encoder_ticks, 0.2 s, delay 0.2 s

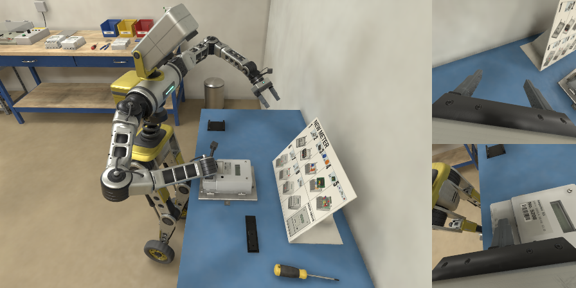R joints 68 69 -83 114 -60 62 -74, 344 -163 976, -17 68 -71, 97 25 1, 0. L joints 115 75 -123 109 -98 30 14, 533 304 1062, 69 -32 -65, -42 -91 0, 90. Torso joints 467. Base. Camera 589 -891 1737, -22 74 -64, 96 29 0
2818,2833,1104,3343,1367,2750,1204,0,3353,2901,647,3292,933,2393,2209,90,467,0,0,2048

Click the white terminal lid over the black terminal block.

2908,2871,1182,3348,1441,2882,1266,66,3353,2901,646,3291,933,2392,2209,90,467,0,0,2048
